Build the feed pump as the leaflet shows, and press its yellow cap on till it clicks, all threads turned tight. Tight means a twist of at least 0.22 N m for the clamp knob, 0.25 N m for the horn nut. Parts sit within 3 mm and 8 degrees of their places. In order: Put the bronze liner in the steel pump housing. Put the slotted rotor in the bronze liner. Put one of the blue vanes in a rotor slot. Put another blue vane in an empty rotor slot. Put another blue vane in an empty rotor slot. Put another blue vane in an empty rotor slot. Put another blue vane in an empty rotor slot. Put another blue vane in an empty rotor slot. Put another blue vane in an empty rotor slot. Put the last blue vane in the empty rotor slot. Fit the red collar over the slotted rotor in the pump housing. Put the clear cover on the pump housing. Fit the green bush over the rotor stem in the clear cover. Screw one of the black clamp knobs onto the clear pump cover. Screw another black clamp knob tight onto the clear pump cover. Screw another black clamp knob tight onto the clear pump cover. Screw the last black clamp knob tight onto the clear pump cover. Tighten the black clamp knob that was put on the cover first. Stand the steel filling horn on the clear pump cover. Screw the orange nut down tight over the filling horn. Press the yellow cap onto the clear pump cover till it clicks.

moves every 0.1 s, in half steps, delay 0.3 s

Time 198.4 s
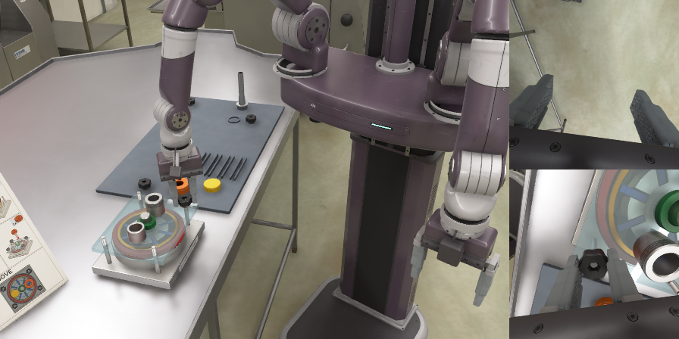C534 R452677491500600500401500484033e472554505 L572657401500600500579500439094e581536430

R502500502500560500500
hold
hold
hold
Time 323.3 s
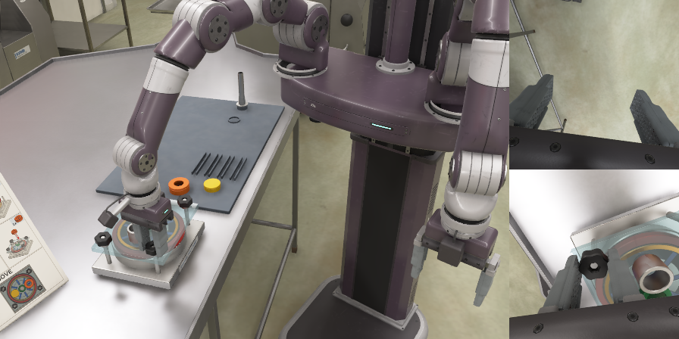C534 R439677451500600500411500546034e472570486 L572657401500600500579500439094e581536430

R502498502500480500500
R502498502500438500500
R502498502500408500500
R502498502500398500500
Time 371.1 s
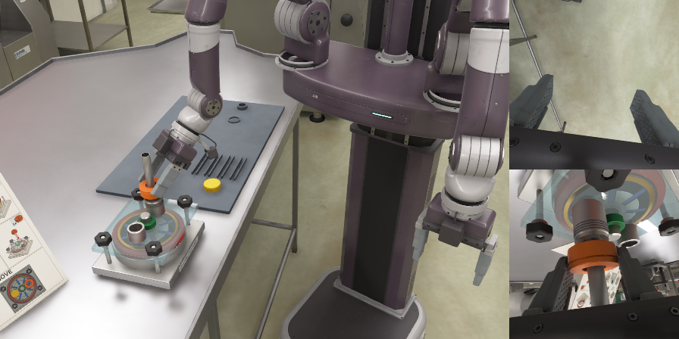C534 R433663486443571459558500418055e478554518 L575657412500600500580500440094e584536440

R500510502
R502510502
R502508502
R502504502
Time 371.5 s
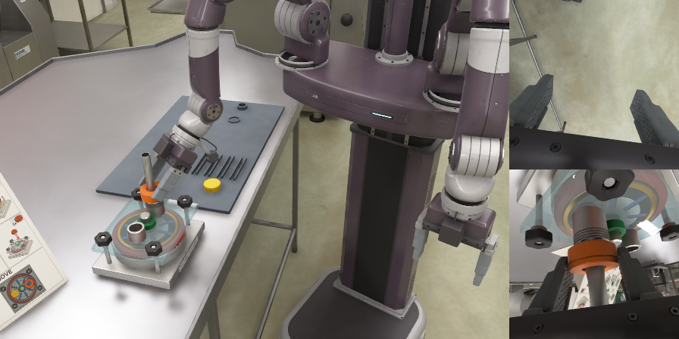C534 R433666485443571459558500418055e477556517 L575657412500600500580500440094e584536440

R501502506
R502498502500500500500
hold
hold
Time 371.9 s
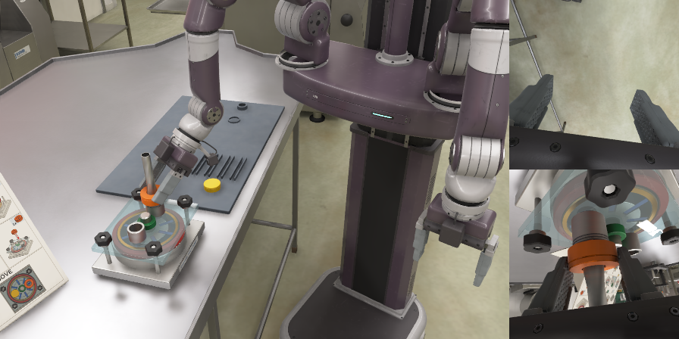C534 R433667485442571459558500419055e477558516 L576657412500600501580500440094e584536440

hold
hold
R499498504500526500500
R497498506500552500500
R497498506500562500500
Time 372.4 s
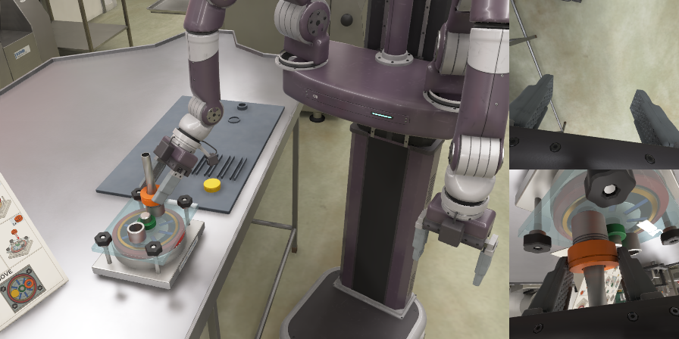C534 R433667485442571459558500419055e477558516 L575657412500600500580500440094e584536440

R499498506500560500500
R499498506498560500500
R499500506498560500500
R499500506498560500500
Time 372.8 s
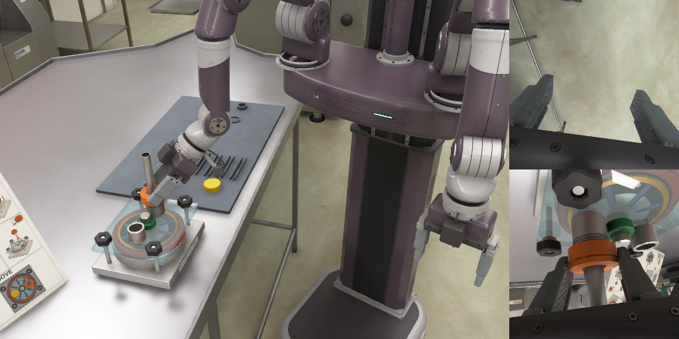C534 R433667486431571484524501403055e482559508 L576657412500600501580500440094e584536440

R499500506498562502500
R499500506500562502500
R499500506500560502500
R501500506500560502500
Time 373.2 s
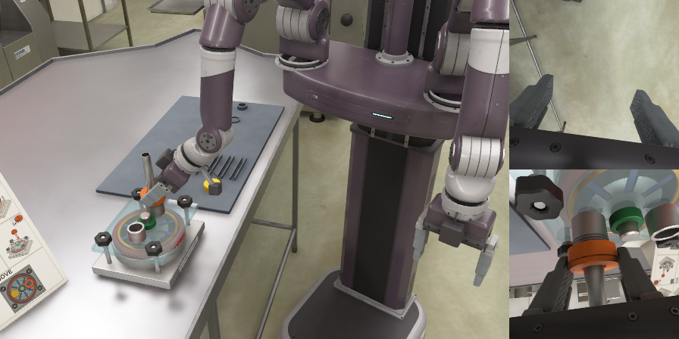C534 R433667487431571517477501403055e486560497 L576657412500600500580500440094e584536440

R501500506500560502500
R501500506500560502500
R503500506500560502500
R503500504500560502500
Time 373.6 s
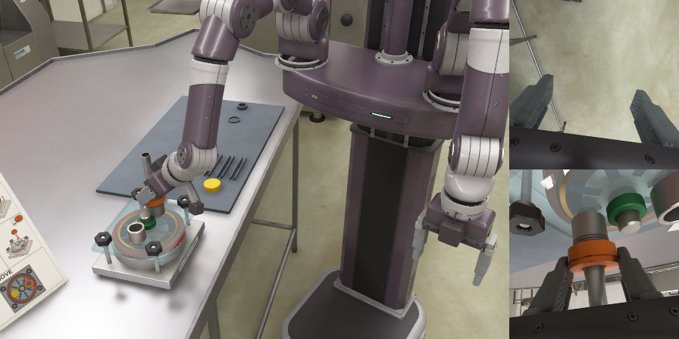C534 R433667487447571547435501424055e485566490 L575657412500600500580500440094e584536440

R503500504500560502500
R505500505500560502500
R505500505500560502500
R505500505500562502500
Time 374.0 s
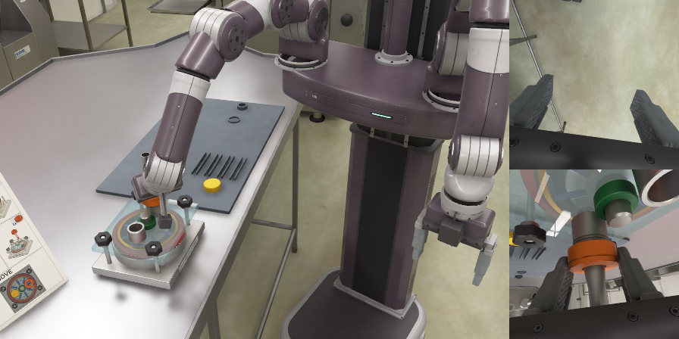C534 R434667488473570566408501462055e479575488 L575657412500600500580500440094e584536440

R505500505500558502500
R503500504500534500500
R503500504500512500500
hold
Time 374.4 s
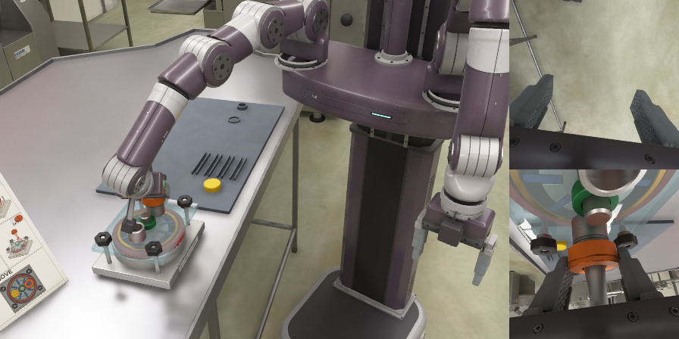C534 R435667488506570571400501507055e472589490 L575657412500600500580500440094e584536440

hold
hold
R502498502
hold
hold
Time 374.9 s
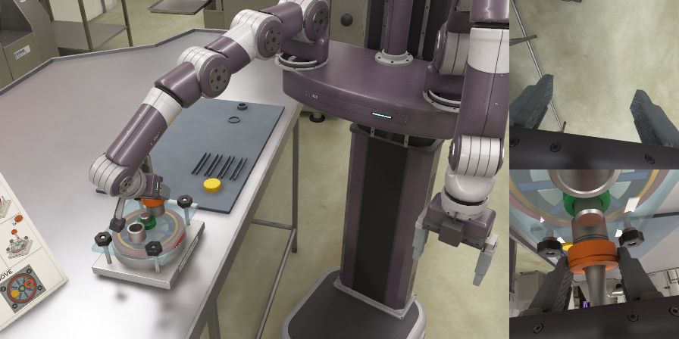C534 R435667488513570570402501517055e470596492 L575657412500600500580500440094e584536440

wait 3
R502498502
hold
R502498502500500500513
hold
hold
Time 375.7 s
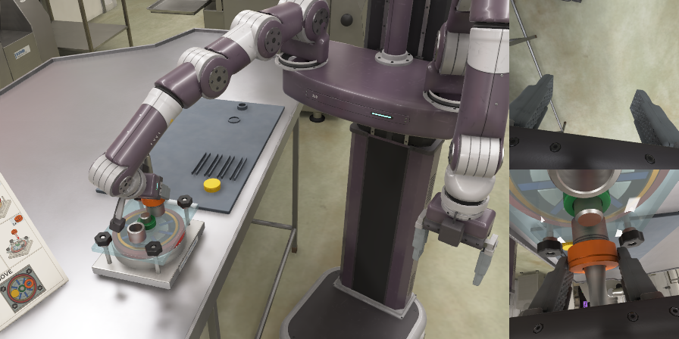C534 R435667488513570570402501518055e470596492 L575657412500600500580500440094e584536440

hold
R499496504500492502500
R498498504500464502500
R498500504500436500500
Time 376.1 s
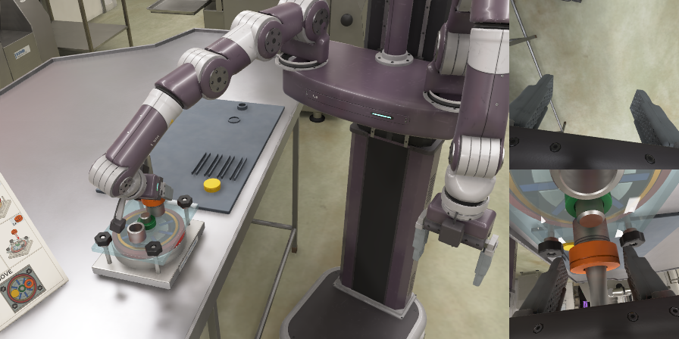C534 R435667487513570570402501518068e470596492 L576657412500600501580500440094e584536440

R498498502500424500500
R498496500500422500500
R496496498500422500500
R494498497500422500500
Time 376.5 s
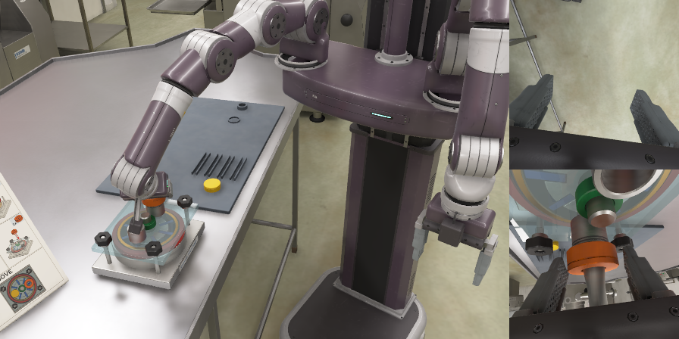C534 R434668488490570570401501485068e473586489 L575657412500600500580500440094e584536440

R496498498498424500500
R496498498498424500500
R496498498500424500500
R498498498500422500500
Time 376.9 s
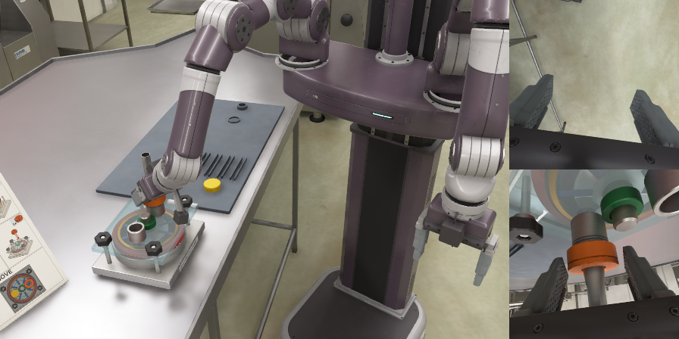C534 R433668487452570553427501432068e482571488 L576657412500600501580500440094e584536440

R499498496500422500500
R499498496500422500500
R499498496500422500500
R499498496498422502500
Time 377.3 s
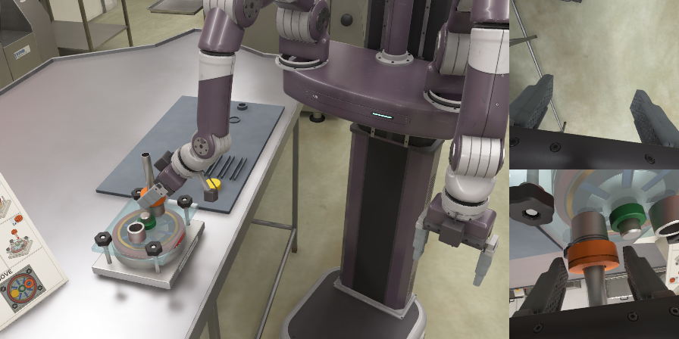C534 R433668487431571517476501403068e486562494 L576657412500600501580500440094e584536440

R499498494498422502500
R501498494498422500500
R501496496498422500500
R501496496498420502500
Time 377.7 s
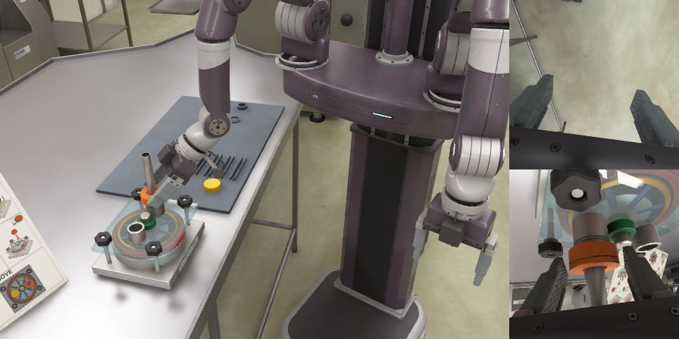C534 R433668486434571476534501406068e483559507 L576657412500600501580500440094e584536440

R501496496498420502500
R498496498498422502500
R500496500500422502500
R500496500500420502500
